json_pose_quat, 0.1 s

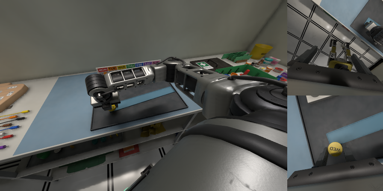R 451 -96 65, 31 -12 -94, -37 -93 0, 45. L 305 154 373, 0 0 -100, 0 -100 0, 110. Base. Head -37 46. Camera 105 -48 461, 56 -42 -72, -60 -80 0
{"right": {"position": [0.451, -0.096, 0.065], "rotation": [0.032, 0.968, -0.185, 0.168], "gripper": 0.045}, "left": {"position": [0.305, 0.154, 0.373], "rotation": [0.000, 1.000, 0.000, 0.000], "gripper": 0.110}, "base": [0.000, 0.000, 0.000], "head": [-0.640, 0.800]}

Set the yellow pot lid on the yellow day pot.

{"right": {"position": [0.487, -0.130, 0.081], "rotation": [0.032, 0.968, -0.186, 0.168], "gripper": 0.040}, "head": [-0.638, 0.799]}
